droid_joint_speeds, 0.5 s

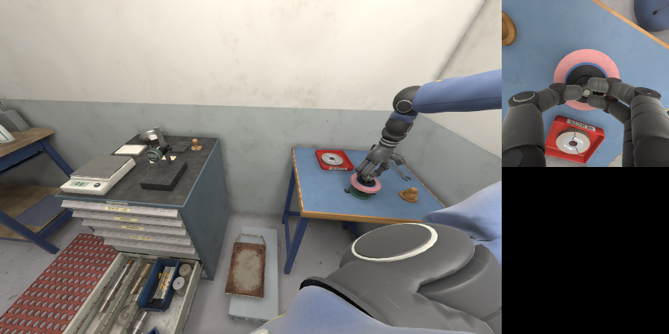R joints 34 120 -56 113 -64 16 20, 332 -823 99, -1 0 -100, 26 96 0, 6, tips 0 -16 158, 15 12 158, -15 14 159. Torso joints 651. Base. Head -32 38. Camera 124 -55 629, 67 -41 -62, -52 -85 -1

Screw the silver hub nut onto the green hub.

[0.18, -0.04, -0.07, 0.00, -0.10, -0.05, 1.80, 0.96, 0.000, -0.008, 0.007, 0.000, 0.006, 0.002, 0.000, 0.006, 0.005, 0.000, 0.000, 0.000, 0.000, 0.00, 0.00]
